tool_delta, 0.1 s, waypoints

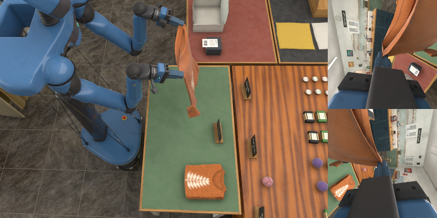R 28 1069 686, 93 34 10, 34 -94 4, 3. L 39 1069 999, 93 34 -16, -34 94 6, 4. Base. Camera 1699, -4 90 43, 100 5 0

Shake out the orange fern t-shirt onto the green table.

R502500497500500499497 L499500497500500500503 B417507500
